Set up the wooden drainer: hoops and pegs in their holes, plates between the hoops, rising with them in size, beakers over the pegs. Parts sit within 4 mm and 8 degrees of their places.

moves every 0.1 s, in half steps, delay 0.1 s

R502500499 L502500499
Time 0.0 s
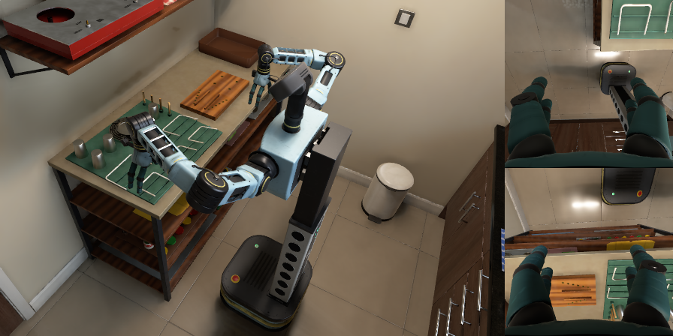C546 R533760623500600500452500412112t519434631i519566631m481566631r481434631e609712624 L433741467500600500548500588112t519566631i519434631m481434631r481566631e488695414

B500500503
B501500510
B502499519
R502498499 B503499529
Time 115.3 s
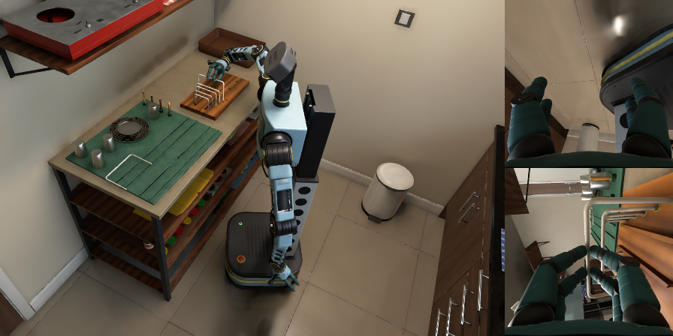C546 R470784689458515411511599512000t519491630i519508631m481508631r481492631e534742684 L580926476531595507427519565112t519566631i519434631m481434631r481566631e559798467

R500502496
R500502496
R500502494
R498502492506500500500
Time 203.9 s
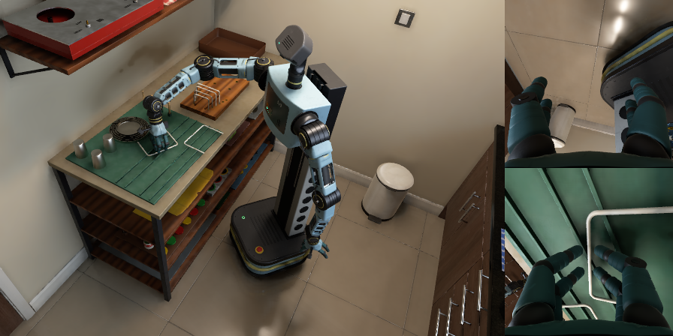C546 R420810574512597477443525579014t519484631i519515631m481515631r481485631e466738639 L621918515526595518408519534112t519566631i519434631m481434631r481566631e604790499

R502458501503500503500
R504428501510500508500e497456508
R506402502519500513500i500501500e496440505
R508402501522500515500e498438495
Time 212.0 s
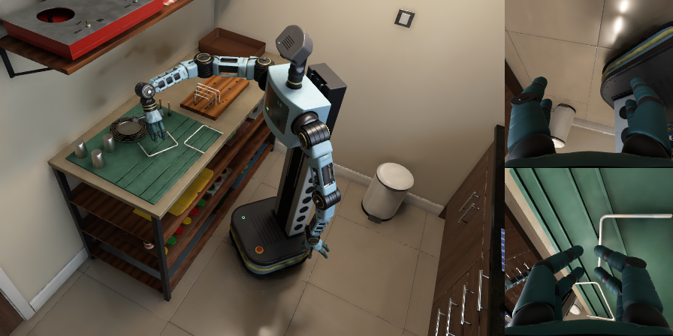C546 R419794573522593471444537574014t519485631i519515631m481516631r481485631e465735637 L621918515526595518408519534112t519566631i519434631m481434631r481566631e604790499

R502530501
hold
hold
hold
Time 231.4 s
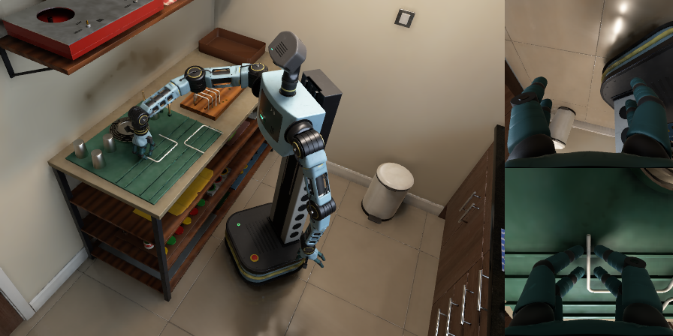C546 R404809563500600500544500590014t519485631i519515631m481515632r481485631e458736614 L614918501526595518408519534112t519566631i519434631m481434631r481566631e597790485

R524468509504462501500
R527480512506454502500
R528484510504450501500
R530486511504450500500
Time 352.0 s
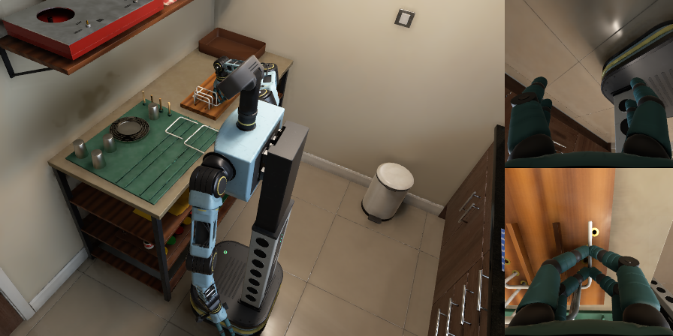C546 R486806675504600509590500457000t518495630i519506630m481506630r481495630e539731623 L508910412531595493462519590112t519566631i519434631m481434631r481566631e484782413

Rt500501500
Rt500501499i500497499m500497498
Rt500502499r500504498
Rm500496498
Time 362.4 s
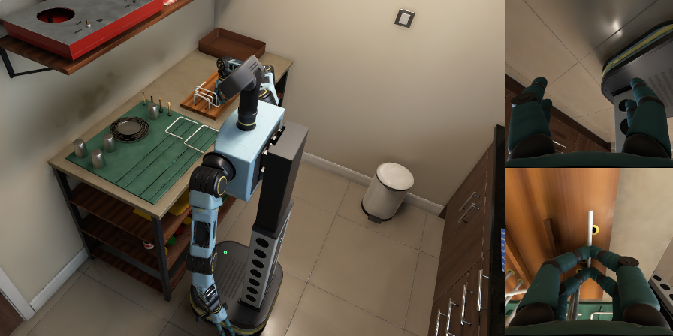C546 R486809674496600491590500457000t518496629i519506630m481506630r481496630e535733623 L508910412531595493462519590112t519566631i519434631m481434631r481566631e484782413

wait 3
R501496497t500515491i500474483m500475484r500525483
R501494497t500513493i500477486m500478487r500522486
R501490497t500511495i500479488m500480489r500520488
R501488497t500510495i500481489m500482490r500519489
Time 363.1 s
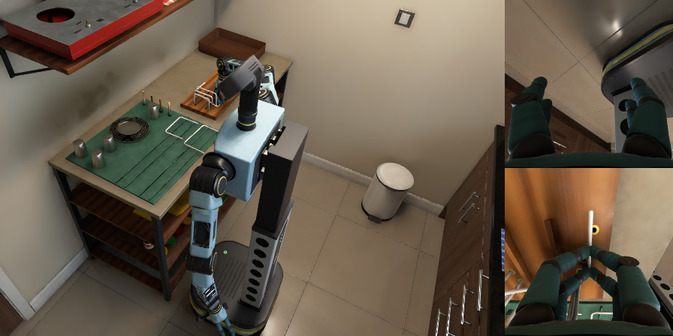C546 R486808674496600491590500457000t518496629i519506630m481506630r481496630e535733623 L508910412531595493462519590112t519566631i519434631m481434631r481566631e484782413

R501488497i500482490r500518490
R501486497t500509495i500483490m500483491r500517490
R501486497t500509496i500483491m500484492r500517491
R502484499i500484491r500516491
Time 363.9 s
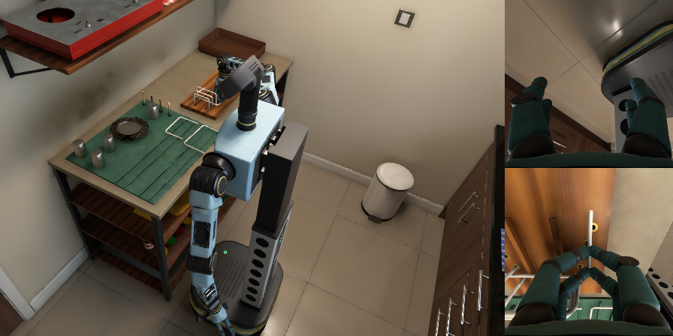C546 R486805674496600491590500457000t518494630i519507630m481508630r481495630e536732623 L508910412531595493462519590112t519566631i519434631m481434631r481566631e484782413

Rt500499500i500498499m500499499r500502499
Rr500501499
R501486502t500498500i500499499m500500499r500500499
R504466507t500496501i500503500m500503500r500496500
R508452512t500492501i500508501m500507501r500491501
R508450512t500492501i500508501m500507501r500490501
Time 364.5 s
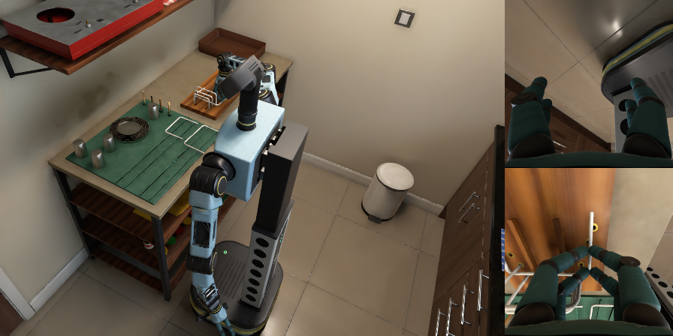C546 R486801676496600491590500457004t518489631i519510631m481511630r481491630e537731623 L508910412531595493462519590112t519566631i519434631m481434631r481566631e484782413

R507460510r500493501
Rt500498500
Rr500499500
hold
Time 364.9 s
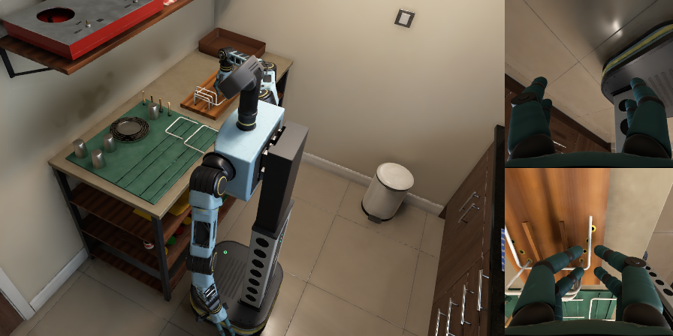C546 R487797677496600491590500457015t518484631i519515631m481516631r481485631e537730623 L508910412531595493462519590112t519566631i519434631m481434631r481566631e484782413

Rt500501500m500499500r500501500
Ri500499500
hold
B500495500
B500486501
B499476503
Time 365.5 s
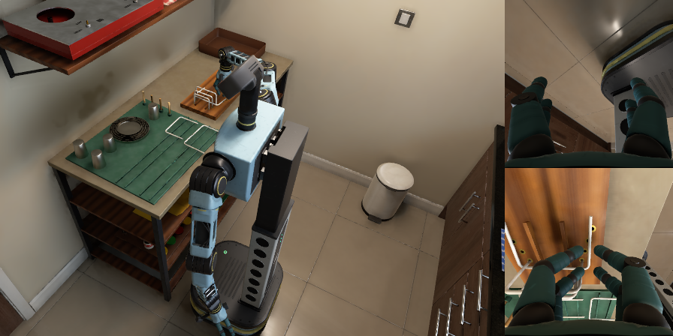C546 R487796678496600492590500457013t518485631i519515631m481515631r481486631e538730625 L508911413531595493462519590112t519566631i519434631m481434631r481566631e485782416

B499467504
B499458505
B499451506
B499446506
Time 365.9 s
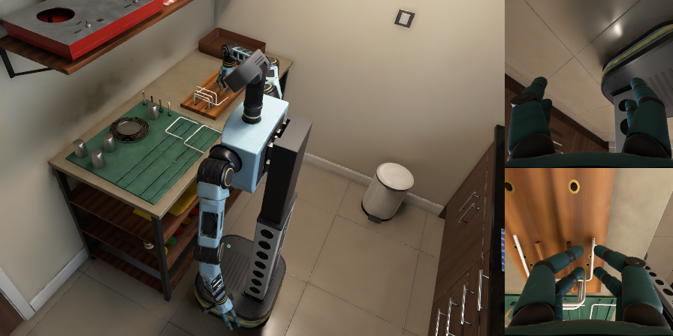C546 R492796694496600492591500458013t518485631i519514631m481515631r481486631e543730642 L517910430531595494460519590112t519566631i519434631m481434631r481566631e494782431

B499442507
B499440507
B499439507
B499440507
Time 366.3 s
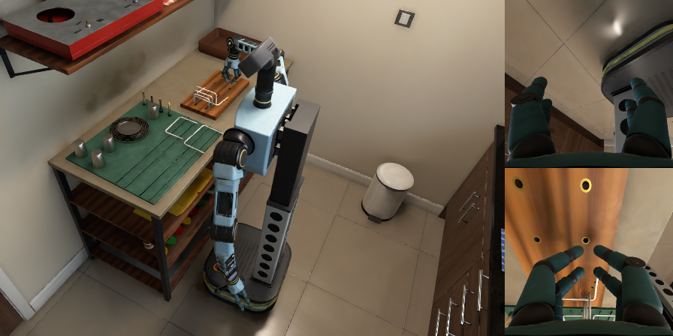C546 R498797715496600491592500460013t518485631i519514631m481515631r481486631e550730666 L528910451531595494458519589112t519566631i519434631m481434631r481566631e506782454

B499443507
B499447507
B499453506
B499460505
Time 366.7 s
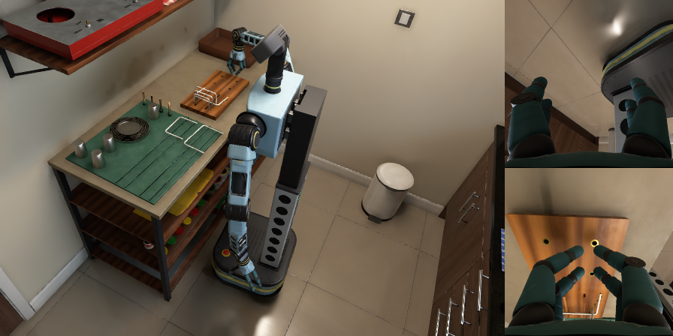C546 R503797739497600491593500462013t518485631i519514631m481515631r481486631e556730688 L540910476531595494456519588112t519566631i519434631m481434631r481566631e516782475

B499468503
B499477502
B500487502
hold
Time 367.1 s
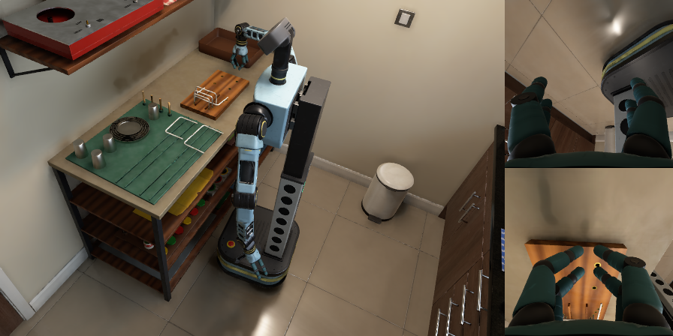C546 R506797749497600491593500463013t518485631i519514631m481515631r481486631e559730698 L544910486531595495456520587112t519566631i519434631m481434631r481566631e520782485

hold
hold
hold
hold
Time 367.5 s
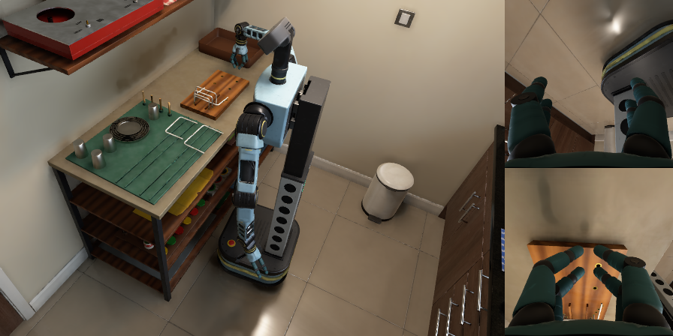C546 R505796748497600491593500463013t518485631i519514631m481515631r481486631e559730698 L544910485531595495456519588112t519566631i519434631m481434631r481566631e520782485

hold
hold
R500496496
hold
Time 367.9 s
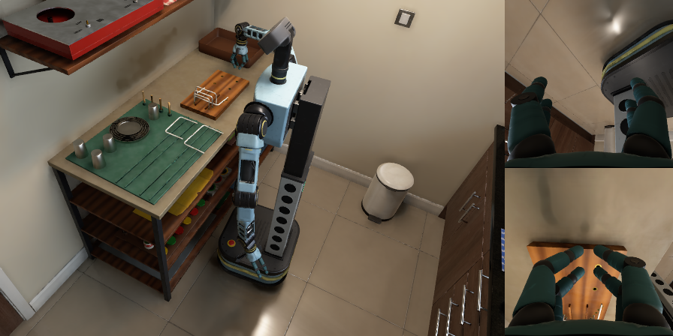C546 R505797748497600491593500463013t518485631i519514631m481515631r481486631e559730698 L544910486531595495456519587112t519566631i519434631m481434631r481566631e520782485

hold
hold
R495496487497492508500
R489494474494486518500
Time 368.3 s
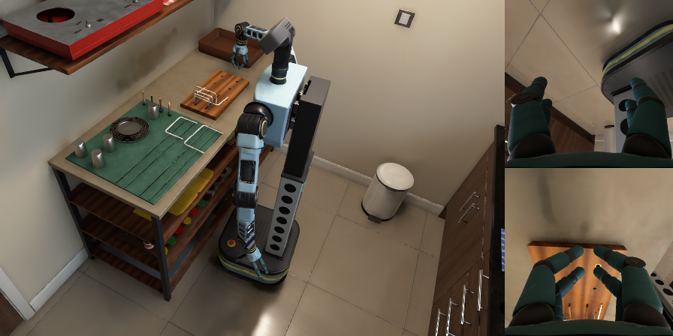C546 R505796747495599490594502465013t518485631i519514631m481515631r481486631e559730698 L544910486531595495456519587112t519566631i519434631m481434631r481566631e520782485

R482490462492478527500
R479490455490474532500
R477488449488470535500
R476490447487470536500
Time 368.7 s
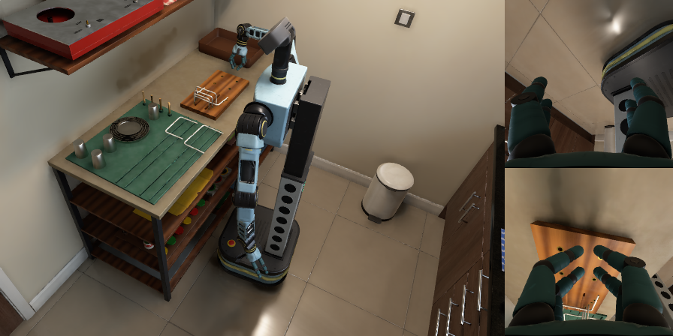C546 R501795741481597484596515477013t518485631i519514631m481515631r481486631e566728698 L544910486531595495456519587112t519566631i519434631m481434631r481566631e520782485

R474490448487470538500
R475490450486470538500
R475490450487468538500
R473490450487468538500
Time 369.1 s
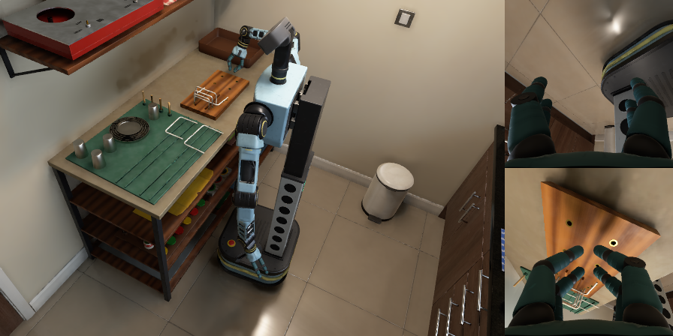C546 R496794732464589471593536494013t518485631i519514631m481515631r481486631e570726697 L544910486531595495456519587112t519566631i519434631m481434631r481566631e520782485

R473490450487470538500
R472490449487470536500
R474490448487470536500
R473490450487470536500
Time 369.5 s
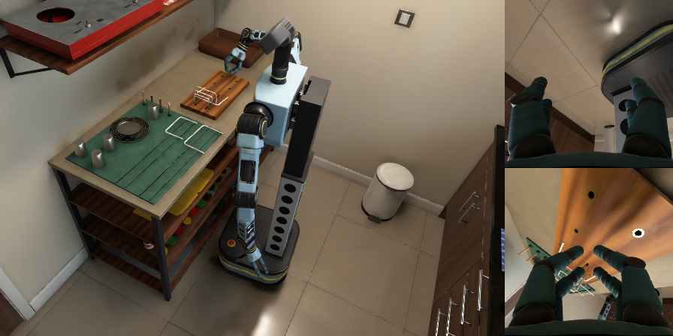C546 R491792725454579460585552505013t518485631i519514631m481515631r481486631e571727697 L544910486531595495456519587112t519566631i519434631m481434631r481566631e520782485

R473490450487470538500
R473492450487470538500
R473492450487468538500
R472492449487468536500
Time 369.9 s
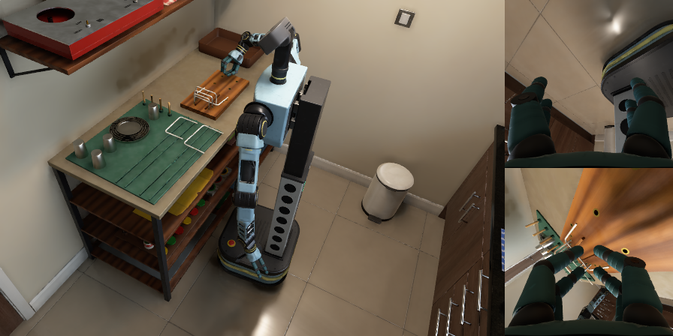C546 R486790715446563444568572516013t518485631i519514631m481515631r481486631e569729697 L544910486531595495456519587112t519566631i519434631m481434631r481566631e520782485

R472492449487470536500
R472492449487470536500
R472490449487470538500
R471492449487470538500
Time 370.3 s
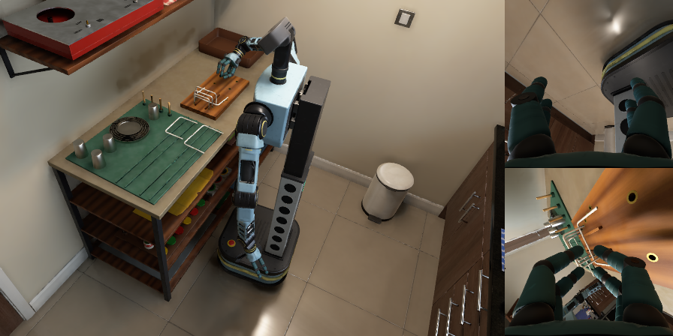C546 R482789708445550432551584520013t518485631i519514631m481515631r481486631e564734697 L544910486531595495456519587112t519566631i519434631m481434631r481566631e520782485

R471492449487470538500
R471492449487470536500
R471492449487470536500
R472492449488470535500
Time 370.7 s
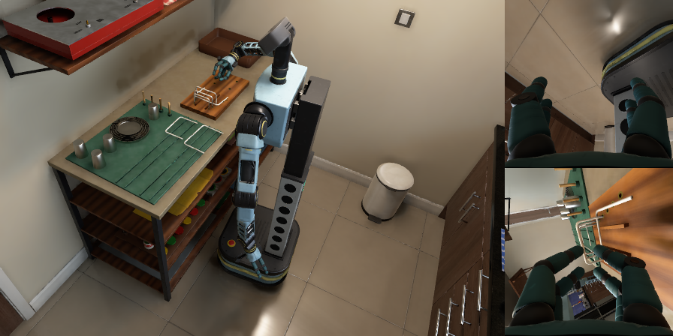C546 R477787700450533420529594521013t518485631i519514631m481515631r481486631e557740696 L544910486531595495456519587112t519566631i519434631m481434631r481566631e520782485

R472496447490472532500
R470502443490476528500
R470516439
R472526438
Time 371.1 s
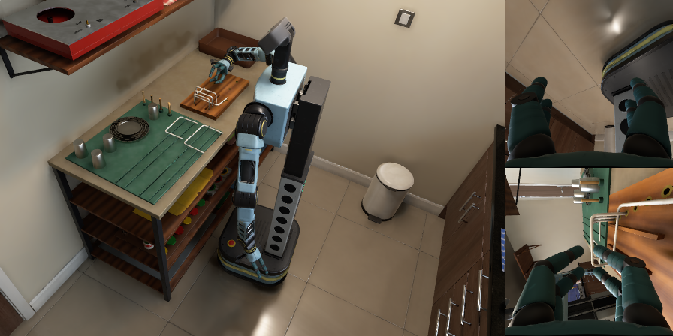C546 R471788691457521412510598518013t518485631i519514631m481515631r481486631e548746693 L544910486531595495456519587112t519566631i519434631m481434631r481566631e520782485

R477528445
R483522457501500502500e497506497
R490514471e496500502
hold
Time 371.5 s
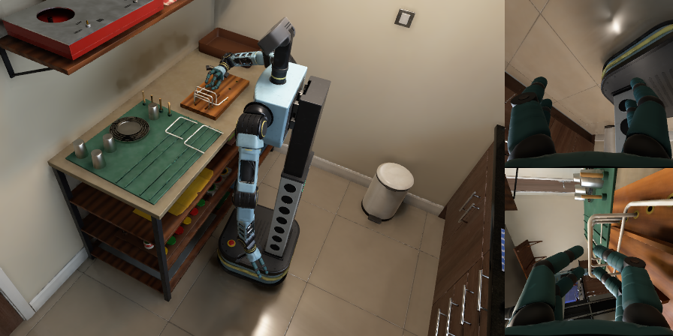C546 R468792683458520412509598518013t518485631i519514631m481515631r481486631e548748692 L544910486531595495456519588112t519566631i519434631m481434631r481566631e520782485

R500502494500500500500
hold
hold
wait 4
R497500486
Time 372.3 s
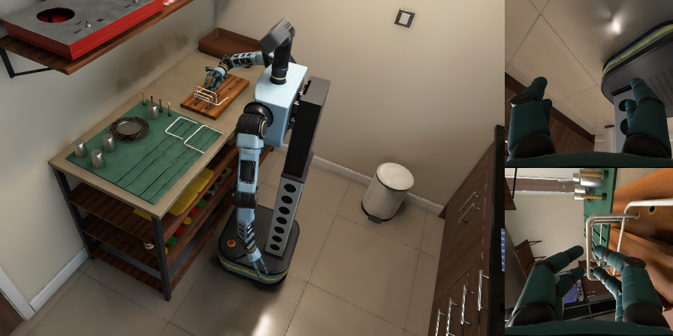C546 R468792683458520412509598518013t518485631i519514631m481515631r481486631e548748692 L544910486531595495456519587112t519566631i519434631m481434631r481566631e520782485

R492504475
R490504470
R490504471
R493504477
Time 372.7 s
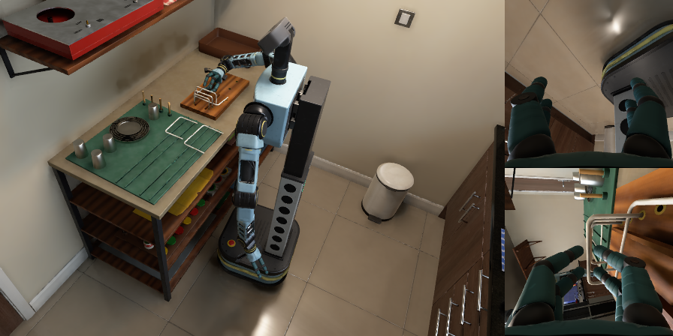C546 R466793678458520412509598518013t518485631i519514631m481515631r481486631e548748692 L544910485531595495456519587112t519566631i519434631m481434631r481566631e520782485

R495502483
hold
hold
R501500497
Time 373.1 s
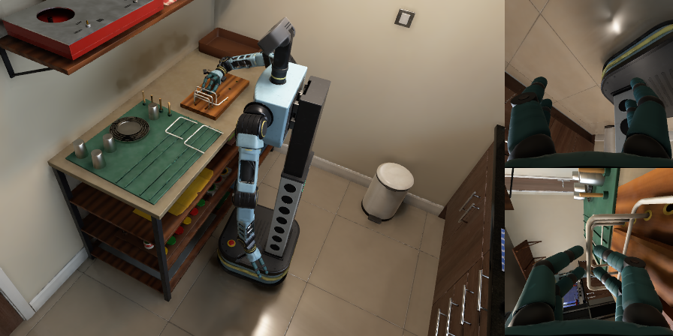C546 R465794677458520412509598518013t518485631i519514631m481515631r481486631e548748692 L544910486531595495456519587112t519566631i519434631m481434631r481566631e520782485

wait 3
Rt500504500i500494500m500495500r500505500
hold
Rt500504500i500494500m500495500r500506500
Rt500504500i500494500m500495500r500506500
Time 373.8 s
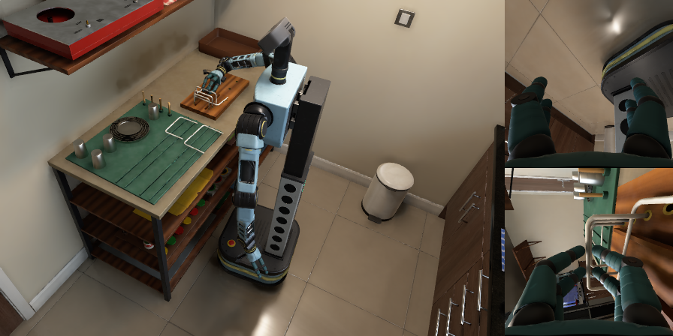C546 R465794677458520412509598518005t518489631i519510631m481511631r481489631e548748692 L544910486531595495456519587112t519566631i519434631m481434631r481566631e520782485

Rt500504500i500499499m500495500r500501499
Rt500501500m500497500r500500499
Rt500504498i500491496m500494497r500509496
Rt500508496i500484493m500487493r500516493
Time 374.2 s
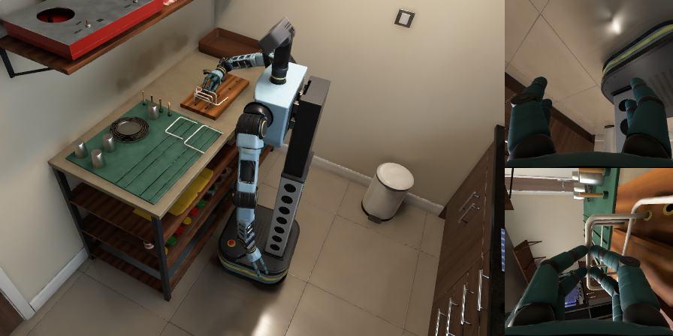C546 R465794677458520412509598518000t518491631i519508631m481508631r481491631e548748692 L544910486531595495456519587112t519566631i519434631m481434631r481566631e520782485

Ri500486494
Rt500502499i500496499m500496498r500505498
Ri500495498m500495498r500507498
Rt500503498i500494497r500507497
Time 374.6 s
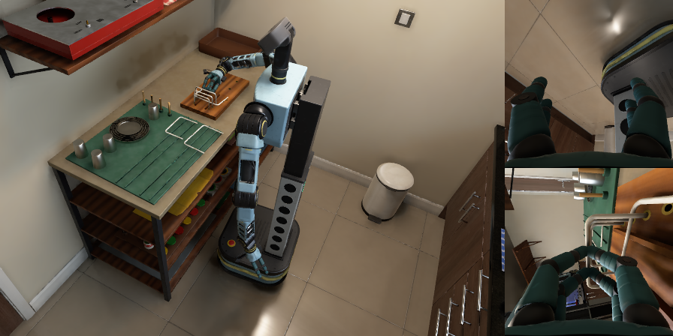C546 R465794677458520412509598518000t518492630i519504630m481506630r481494630e548748692 L544910486531595495456519587112t519566631i519434631m481434631r481566631e520782485

Rt500505498i500492496m500492496r500509496
Rt500506497i500491495m500490495r500510495
Rt500507497i500490495m500489494r500512494
Rt500508497i500489494m500488494r500513494
Rt500509496i500487493m500487493r500514493
Rt500502501i500501502m500498501r500501501
Rt500502501
Rt500492501i500512501m500509501r500490501
Rt500491500i500514500r500489500
Rt500492500i500514500m500509500r500489500
Rt500497500i500505500m500504500r500495500
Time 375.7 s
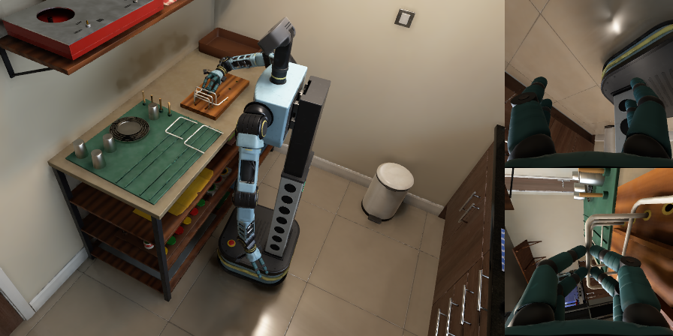C546 R465794677458520412509598518012t518486631i519514631m481513631r481486631e548748692 L544910486531595495456519587112t519566631i519434631m481434631r481566631e520782485

Ri500500501r500499500
R502498499i500498500r500501500
Rt500501500i500498500r500502500
hold
R500498496
R500498494i500499500
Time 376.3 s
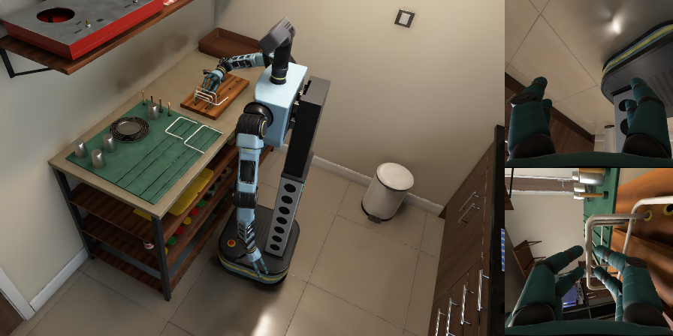C546 R465793677458520412509598518014t518485631i519516631m481515631r481485631e548748692 L544910485531595495456519587112t519566631i519434631m481434631r481566631e520782485

R498500490
R498500490
R498500490
hold
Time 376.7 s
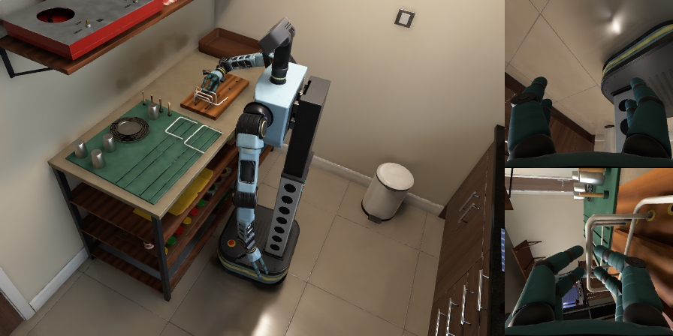C546 R464794675458520412509598518014t518485631i519515631m481515631r481485631e548749692 L544910486531595495456519587112t519566631i519434631m481434631r481566631e520782485

hold
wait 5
R503498501
R503498503
hold
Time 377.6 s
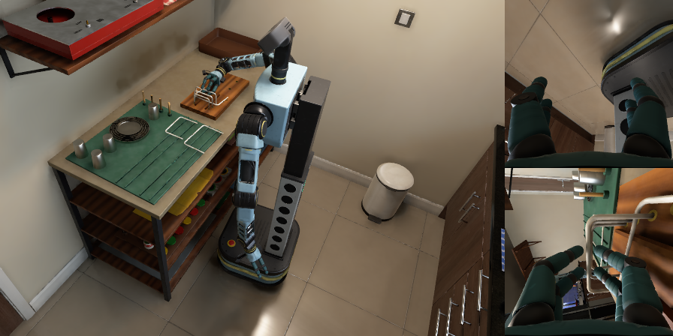C546 R464794675458520412509598518014t518485631i519515631m481515631r481485631e548749692 L544910486531595495456519587112t519566631i519434631m481434631r481566631e520782485

hold
hold
hold
Rt500505500i500495500m500494500r500505500
hold
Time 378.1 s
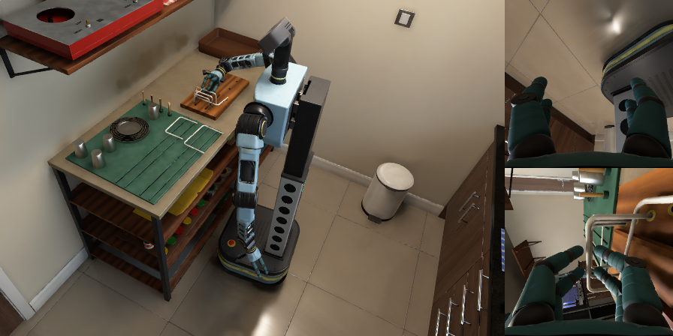C546 R464794675458520412509598518009t518488631i519513631m481513631r481488631e548749692 L544910486531595495456519587112t519566631i519434631m481434631r481566631e520782485

Rt500505500i500495500m500494500r500505500
Rt500505500i500495500m500494500r500505500
Rt500505500i500495500m500496500r500503500
Rt500504498i500493497m500493497r500506497
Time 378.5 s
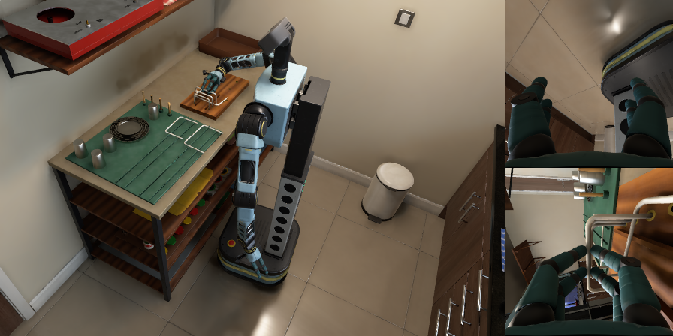C546 R464794675458520412509598518003t518491632i519510632m481510632r481490632e548749692 L544910486531595495456519587112t519566631i519434631m481434631r481566631e520782485

Rt500508495i500487493m500486492r500513493
Rt500511493i500482489m500481489r500518490
Rt500511495i500483491m500482491
Rm500483491
